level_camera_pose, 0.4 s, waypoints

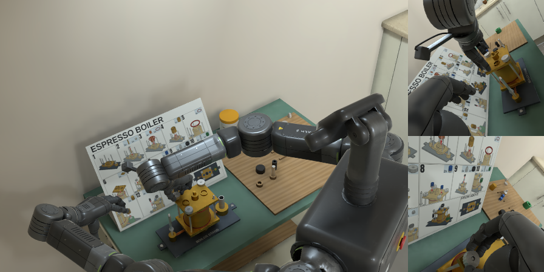R -150 1124 1010, 2 100 3, 47 -4 88, 17, tips 13 31 124, 24 62 126, 6 63 125, -10 43 56, -22 41 51. L -319 1072 856, 19 96 21, -61 28 -74, 96, tips 15 12 123, 21 -106 124, 4 -106 125, -13 -107 122, -28 -104 102. Base. Camera 1281, -4 66 75, 100 6 0
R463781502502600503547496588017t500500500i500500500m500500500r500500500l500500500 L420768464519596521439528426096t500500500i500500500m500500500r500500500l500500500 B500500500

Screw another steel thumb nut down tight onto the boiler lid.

R462781502500600503504497600022t500496500i500503500m500503500l501500500
